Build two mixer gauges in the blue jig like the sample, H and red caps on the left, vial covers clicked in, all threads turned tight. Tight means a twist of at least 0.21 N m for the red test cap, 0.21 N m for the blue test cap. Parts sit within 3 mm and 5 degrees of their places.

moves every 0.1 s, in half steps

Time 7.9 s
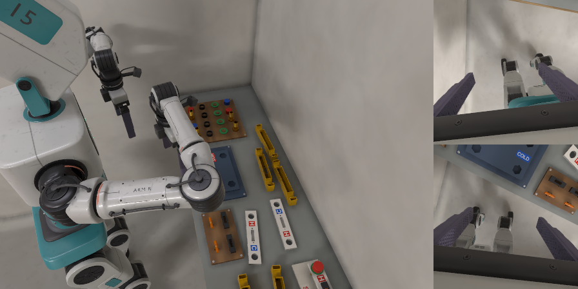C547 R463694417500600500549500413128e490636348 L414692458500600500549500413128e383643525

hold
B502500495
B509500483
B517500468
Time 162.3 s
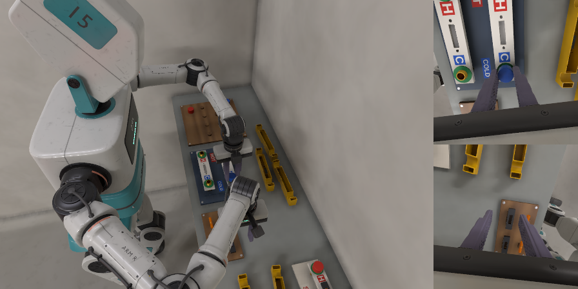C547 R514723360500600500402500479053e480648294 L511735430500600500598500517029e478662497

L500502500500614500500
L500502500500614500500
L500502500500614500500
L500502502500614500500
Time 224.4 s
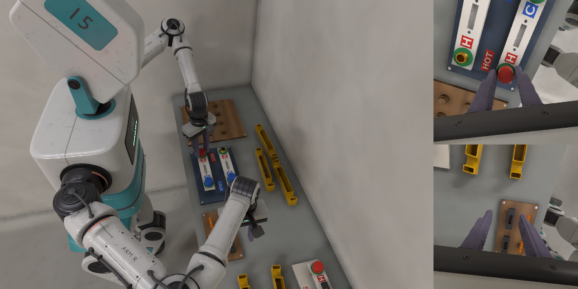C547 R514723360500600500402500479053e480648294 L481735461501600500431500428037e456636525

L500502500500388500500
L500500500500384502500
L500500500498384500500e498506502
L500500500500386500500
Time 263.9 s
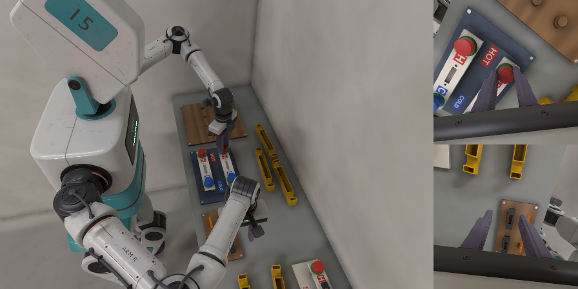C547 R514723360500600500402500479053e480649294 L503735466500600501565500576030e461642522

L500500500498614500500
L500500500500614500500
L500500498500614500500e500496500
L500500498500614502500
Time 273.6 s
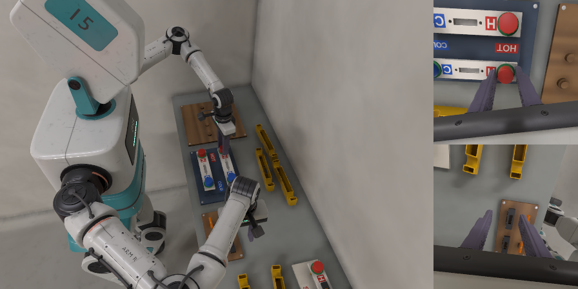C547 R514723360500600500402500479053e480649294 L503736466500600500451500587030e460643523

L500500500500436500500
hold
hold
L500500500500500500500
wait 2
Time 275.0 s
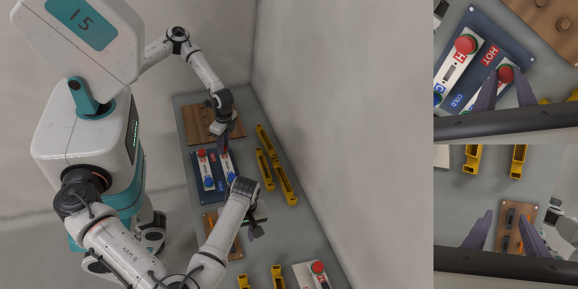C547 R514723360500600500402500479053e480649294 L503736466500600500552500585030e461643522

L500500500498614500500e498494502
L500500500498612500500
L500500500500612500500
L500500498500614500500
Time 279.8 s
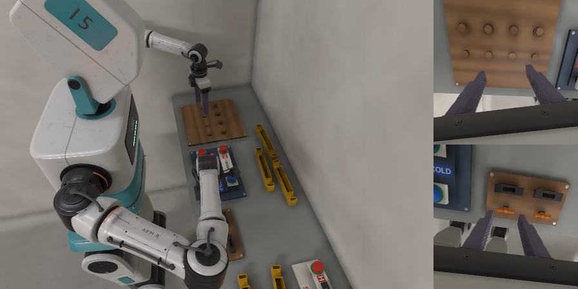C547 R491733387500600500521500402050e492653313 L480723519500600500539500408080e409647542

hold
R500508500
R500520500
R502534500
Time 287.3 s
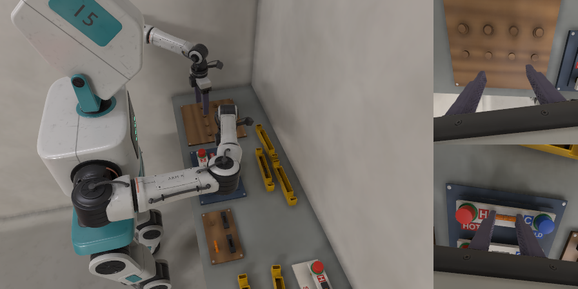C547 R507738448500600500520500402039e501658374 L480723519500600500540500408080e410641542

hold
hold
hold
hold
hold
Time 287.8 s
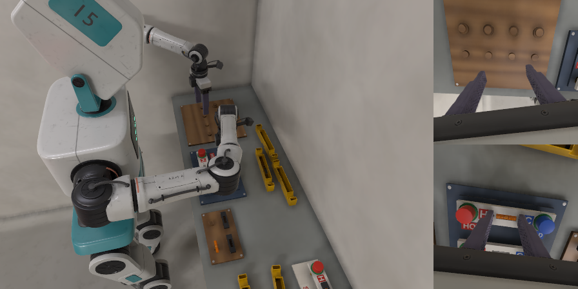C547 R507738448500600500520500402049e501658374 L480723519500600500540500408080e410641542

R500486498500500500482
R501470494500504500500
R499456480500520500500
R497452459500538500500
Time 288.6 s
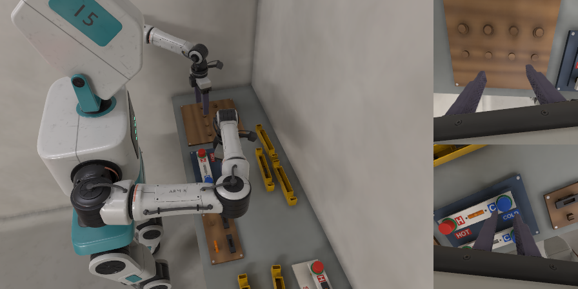C547 R506726426500600501459501409031e506652350 L480723519500600500540500408080e410641542

R490502366498590502500
R491506373498588502500
R492518391498582502500
R492530414498572502500
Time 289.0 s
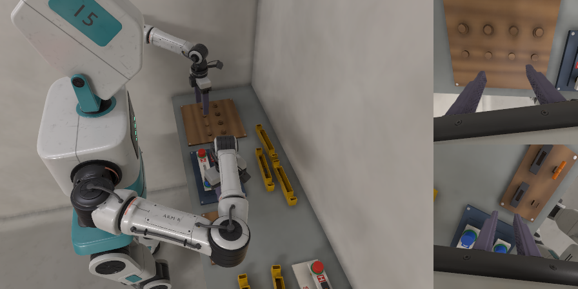C547 R504728399500600501412501453031e502653323 L480722519500600500540500408080e410641542

R496530440498552502500
R498522465500530502500
R499512484500514500500
hold
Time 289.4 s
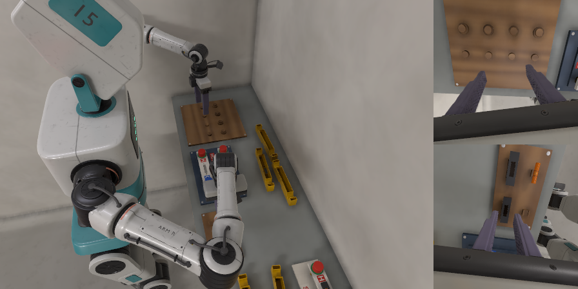C547 R503733390500600501402500479031e499656315 L480723519500600500540500408080e410641542

hold
hold
R502510500
R502520500
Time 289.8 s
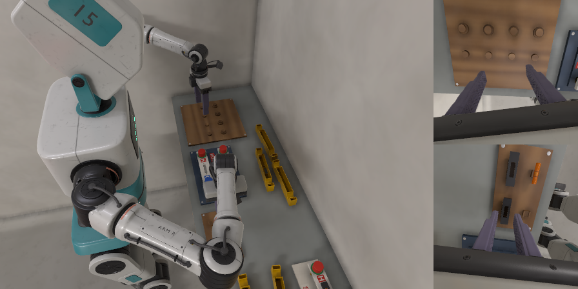C547 R503734389500600500402500479031e499656315 L480723519500600500540500408080e410641542

R500534498
R500542500
R500538500500500500500
R500526500
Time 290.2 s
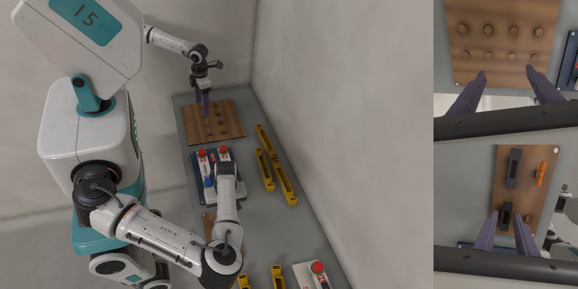C547 R503743389500600500402500479031e499660316 L480723519500600500540500408080e410641542

R500514500
R500508500500500500500
hold
R500502502
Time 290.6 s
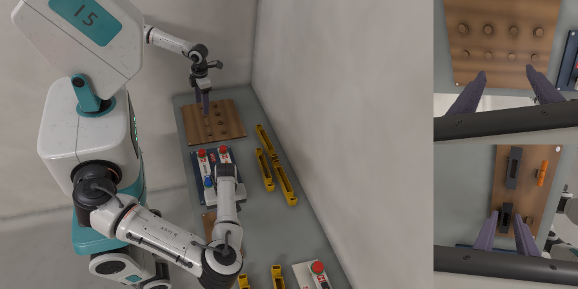C547 R503744389500600500402500479031e499661316 L480723519500600500540500408080e410641542

R500502502500500500469
R500500500
hold
hold
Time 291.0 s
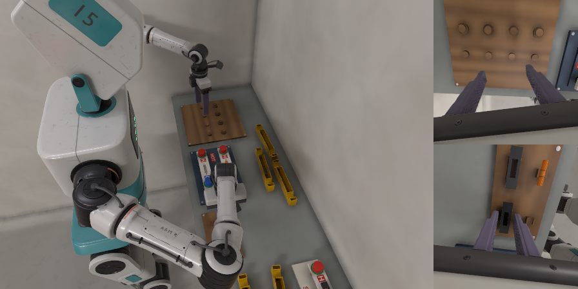C547 R503744389500600500402500479020e499661316 L480723519500600500540500408080e410641542

hold
hold
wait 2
R500486500
R500468502
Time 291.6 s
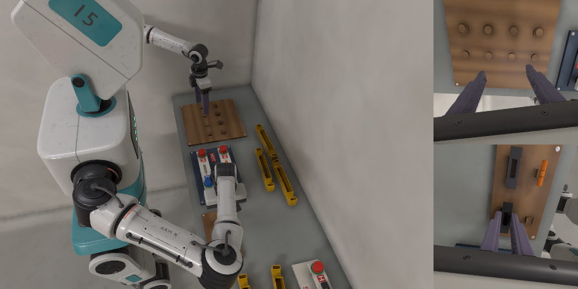C547 R503743389500600500402500479018e499661316 L480723519500600500540500408080e410641542

R501444516e510468512
R502428535
R504432563
R505448590
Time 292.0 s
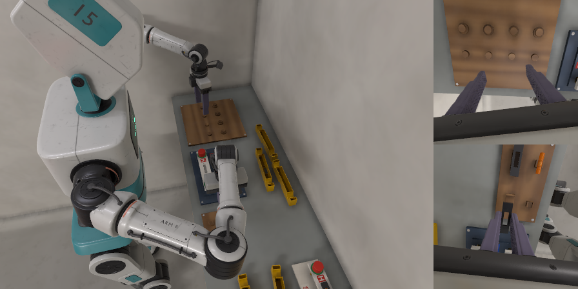C547 R504729397500600500402500479018e502654323 L480722519500600500540500408080e410641542

R507470613
R509488627
R510496634
R508502631
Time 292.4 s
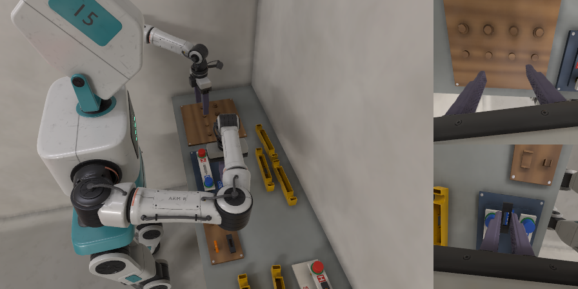C547 R505725425499600499402499479018e506653350 L480723519500600501540500408080e410641542

R507514613
R507526592
R507538564
R506542539
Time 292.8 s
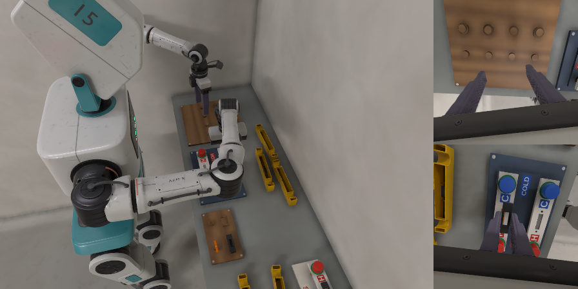C547 R506730445499600499402499479018e502656371 L480723519500600501540500408080e410641542

R503534519
R501522504
R502510500
hold
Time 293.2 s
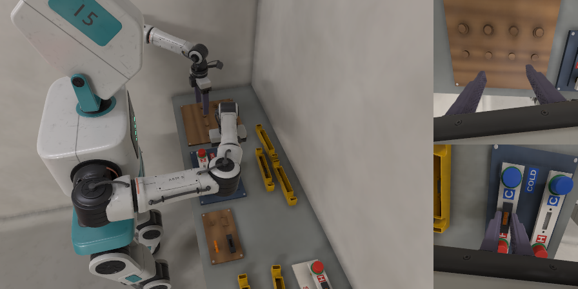C547 R507735448500600500402500479018e501659374 L480722519500600500540500408080e410641542

hold
hold
R500502498
R500504498
R500504498
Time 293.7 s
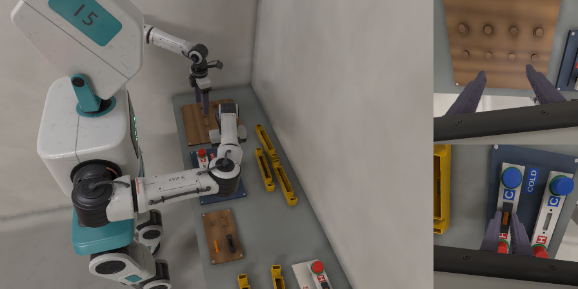C547 R507736448500600500402500479018e501659373 L480723519500600500540500408080e410641542

R500506500
R500506500
R500506500
R500504500
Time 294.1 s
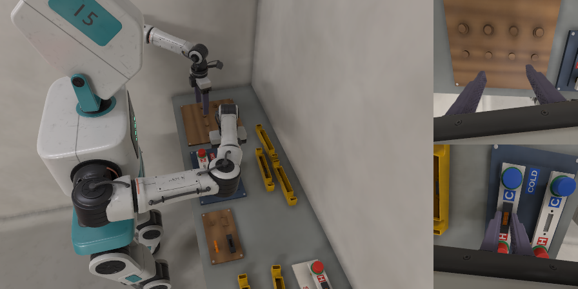C547 R507737448500600500402500479018e501660373 L480723519500600500540500408080e410641542

R500504500
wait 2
R500508500
R500512500
R500518500
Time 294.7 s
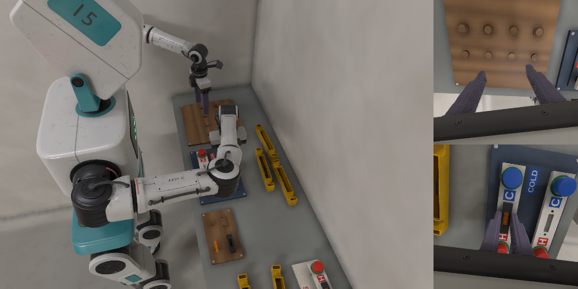C547 R507737448500600500402500479018e501660373 L480722518500600500540500408080e410640542

R500522500
R500526500
R500526500
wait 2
R500520500
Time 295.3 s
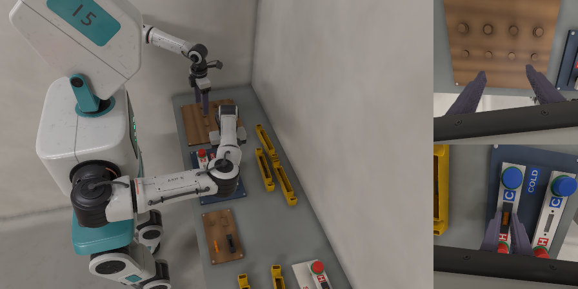C547 R507737448500600500402500479018e501660374 L480722518500600501540500408080e410641542

R500512500
R500506500
R500502500500500500512
R500500500
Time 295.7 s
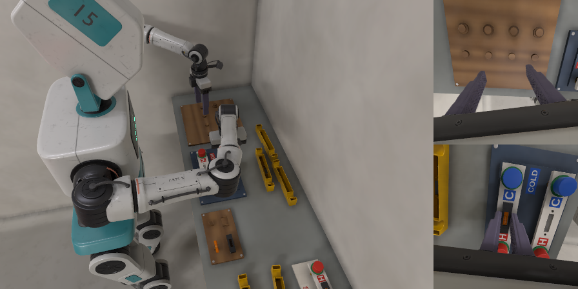C547 R507737448500600500402500479018e501660374 L480723519500600500540500408080e410641542

hold
hold
hold
hold
R500488498500500500521
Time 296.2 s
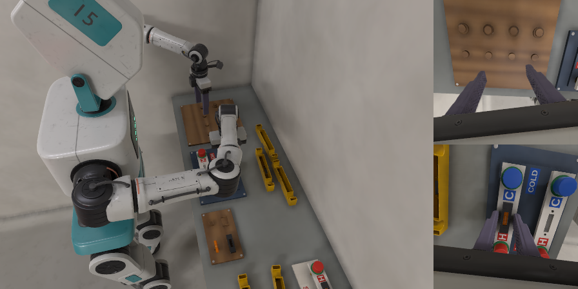C547 R507737448500600500402500479040e501660374 L480722519500600500540500408080e410641542

R499472494500498500500
R498458477500486500500
R495452457500474500500
R491464432500460500500
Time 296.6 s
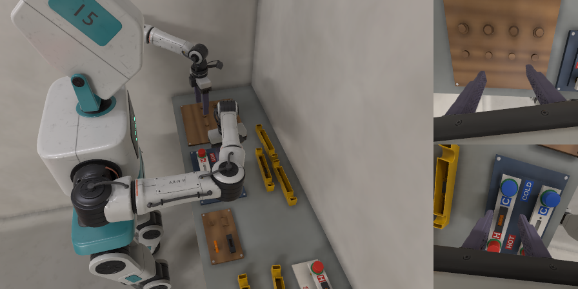C547 R506728441501600500406501465051e504655367 L480723519500600500540500408080e410641542

R487480409500446502500
R484492388498438502500
R484498378498436500500
R483502373498434502500
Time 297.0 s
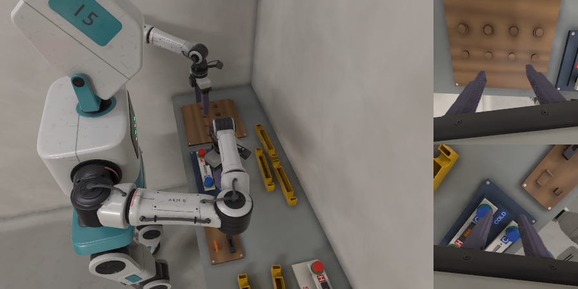C547 R503726416501600501432501426051e506653344 L480723519500600500540500408080e410641542

R481502371498432502500
R481502371498432502500
R483502373498434502500
R484502378498434502500
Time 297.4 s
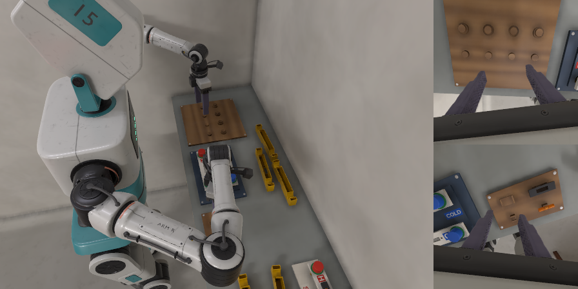C547 R499726388501600501478501403051e500652316 L480723519500600500540500408080e410641542

R483506384498436502500e437488390
R484518400498446502500e439496415
R489528421498458502500e446504434
R495528446498472502500e463502457
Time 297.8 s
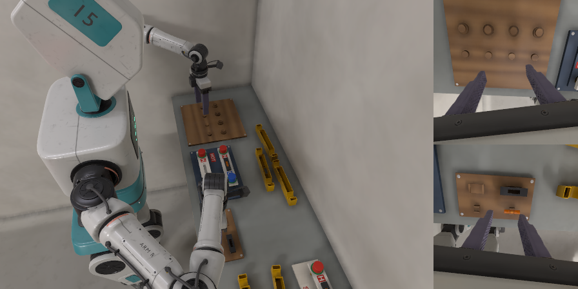C547 R496730367500600500515500401051e486651295 L480722519500600500540500408080e410641542

R497522469498482500500e479502478
R498512486e491506492
Re498500498
hold
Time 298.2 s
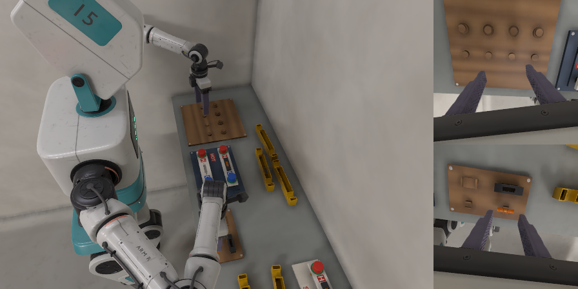C547 R496732365500600500521500402051e483651292 L480722519500600500540500408080e410640542

hold
R500508502
R502520500
R502534500
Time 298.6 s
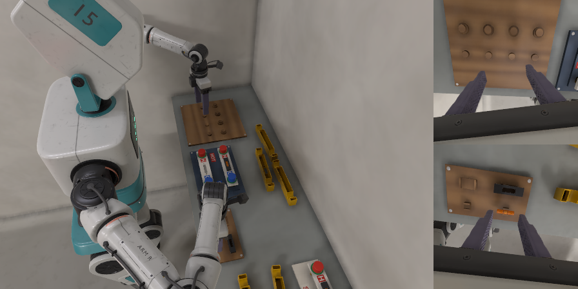C547 R496735365500600500520500402051e483652293 L480723519500600500540500408080e410641542

R500544500
R498538500
R500524500
R500514500
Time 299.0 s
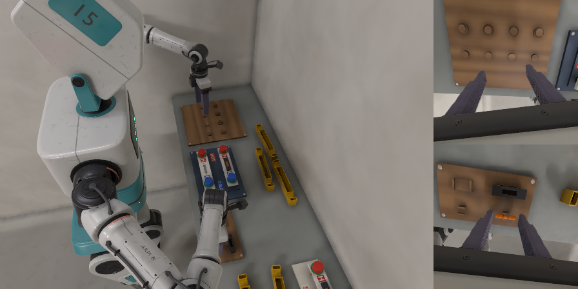C547 R496743365500600499521499402051e484655294 L480723519500600500540500408080e410641542

R500510500
hold
R500502500
R500500500500500500486
R500500500
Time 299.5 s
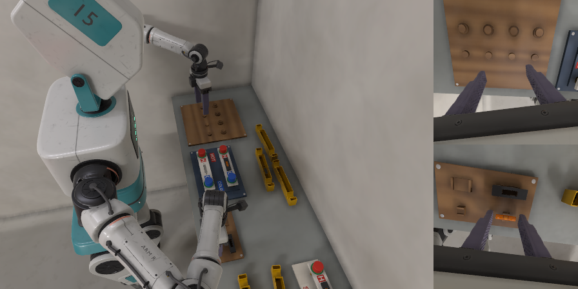C547 R496744365500600500521500402051e484656294 L480723519500600500540500408080e410641542

hold
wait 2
R500500500500500500496
hold
hold
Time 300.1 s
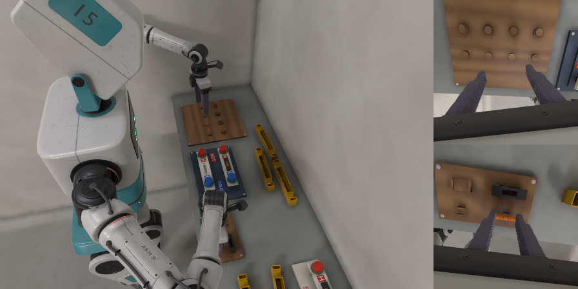C547 R496744365500600500520500402039e484656294 L480723519500600500540500408080e410641542

R500488500
R500470502
R499448508
R497432516
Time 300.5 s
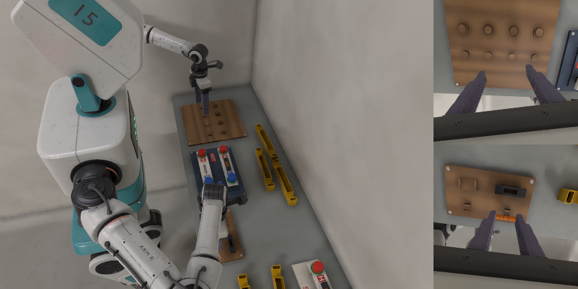C547 R496735366500600500520500402039e484653293 L480723519500600500540500408080e410641542

R496436538
R492450561
R489470589e564490580
R485486611e571494609
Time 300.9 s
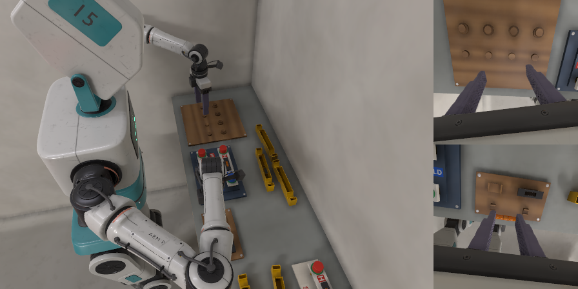C547 R494726379500600499520499402039e494650305 L480723519500600501540500408080e410641542

R484496621e564500624
R483500627
R480500629
R482500629
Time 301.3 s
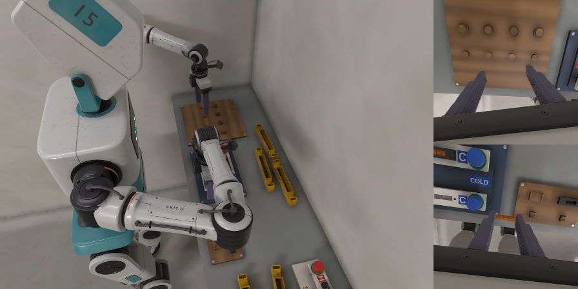C547 R489725410500600498520499402039e505651334 L480722519500600501540500408080e410641542

R485502627
R484506621
R486516607
R489530589
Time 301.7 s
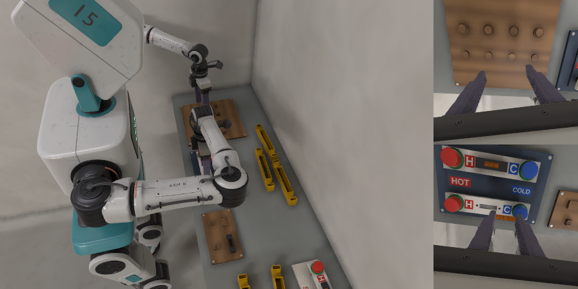C547 R486728435500600498520499402039e505653361 L480723519500600501540500408080e410641542

R493540564
R497540540
R499530520
R503518507
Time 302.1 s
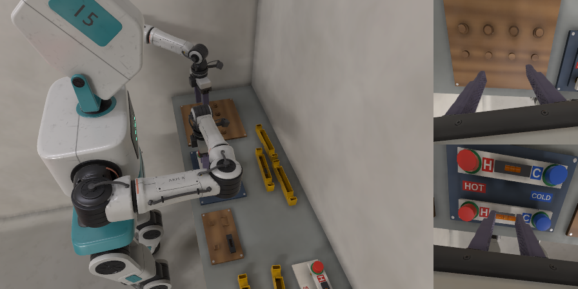C547 R485735443500600499520499402039e502657371 L480723519500600500539500408080e410641542

R502510500
hold
hold
hold
R500500500496500499500
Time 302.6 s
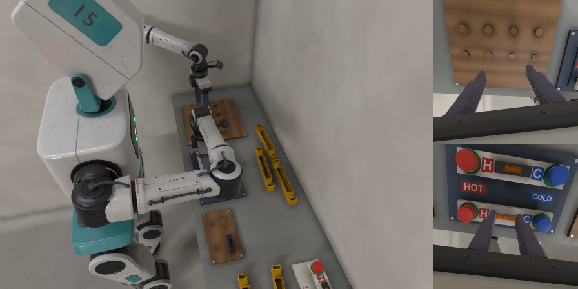C547 R485736443500600500520500402039e502658371 L480723519500600500540500408080e410641542

R500502500488500498500
R500504500486500498500
R500506500492500499500
R502506500496500499500
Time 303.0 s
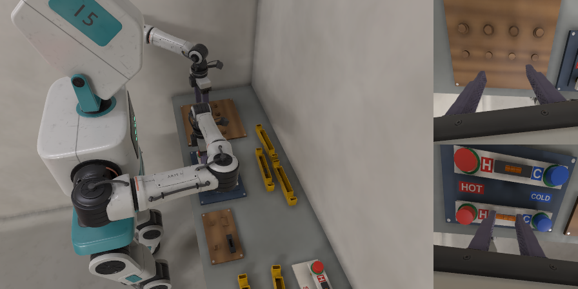C547 R485736443501600492520492402039e501658376 L480723519500600500540500408080e410641542

R500504502
R500502502502500500500
R500504502508500501500
R500504500512500502500
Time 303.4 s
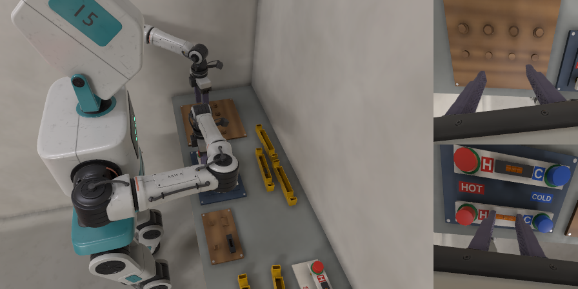C547 R485737443501600494521494402039e501658375 L480723519500600500540500408080e410641542

R500504500512500502500
R500502500508500501510
hold
hold
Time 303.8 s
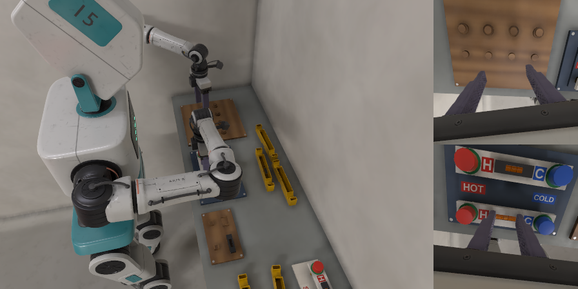C547 R485738443500600500521500402049e502659371 L480723519500600500540500408080e410641542

hold
hold
hold
R500488498500500500482
R503474496500502500500
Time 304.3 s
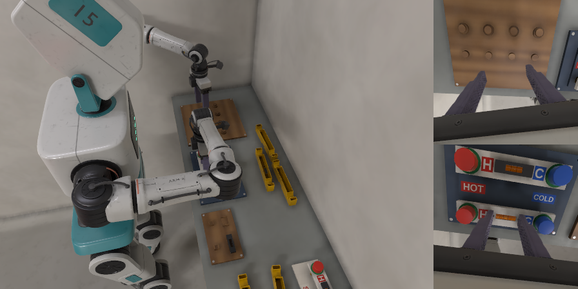C547 R485737443500600500521500402049e502659371 L480723519500600500540500408080e410641542

R507458485500510500500
R510452467500522500500
R516462444500538500500
R523478421500550502500
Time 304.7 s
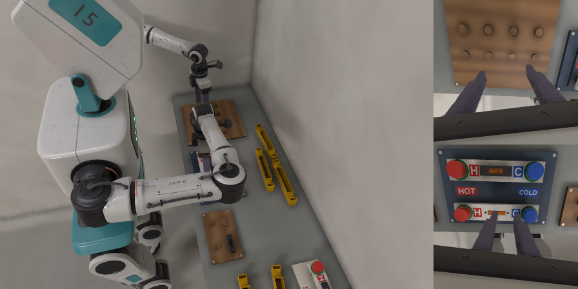C547 R487728436500600500503500400031e505654363 L480723519500600500540500408080e410641542

R531490402500560502500
R533496388498566502500
R534500382498568500500
R534500380498568500500
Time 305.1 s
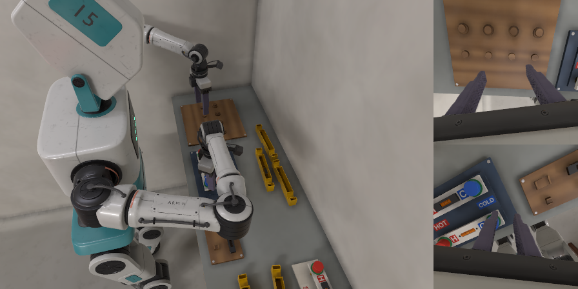C547 R495726412500600501456501410031e506653338 L480723519500600500540500408080e410641542

R535502378498568502500
R536502380498568502500e461488382
R536504384498566500500
R532506392498562500500
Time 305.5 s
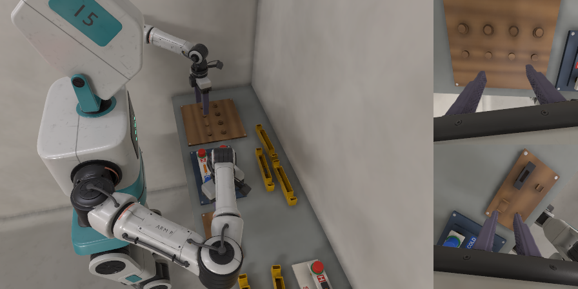C547 R503726386500600501417500445031e497651311 L480722519500600500540500408080e410641542

R525520409498554500500
R522530429498544500500
R514528452500530500500
R509520471500516500500
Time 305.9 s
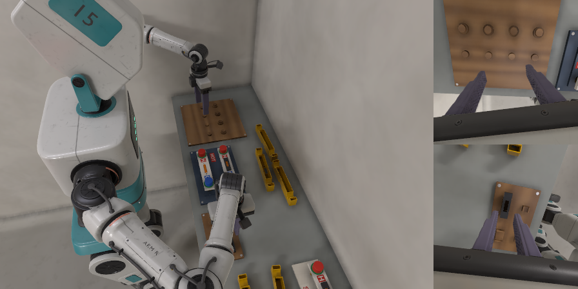C547 R507732369500600501403500476031e488653297 L480723519500600500540500408080e410641542

R504510487498508500500
hold
hold
R500510500
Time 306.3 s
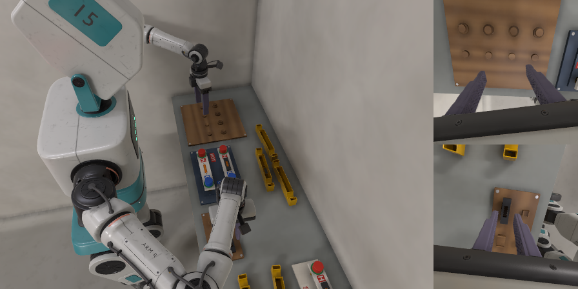C547 R508733367500600500402500480031e487654296 L480723519500600500540500408080e410641542

R502520500
R502534500
R500542500
R500538500
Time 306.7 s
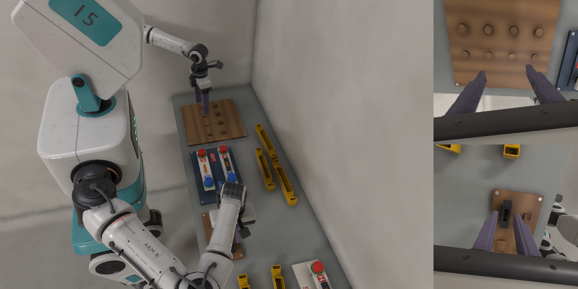C547 R508740367500600500402500480031e487656297 L480723519500600500540500408080e410641542

R500526500
R500514502
R500508500
R500504500
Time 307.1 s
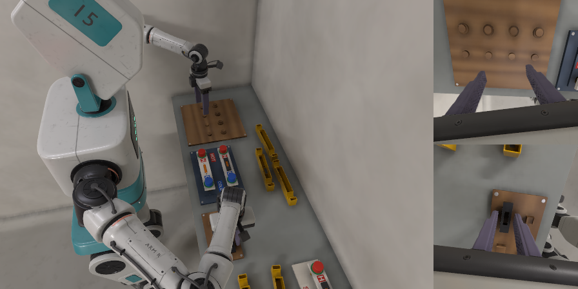C547 R508744367500600500402500479031e487658298 L480723519500600500540500408080e410641542

R500502500
R500502500500500500469
hold
hold
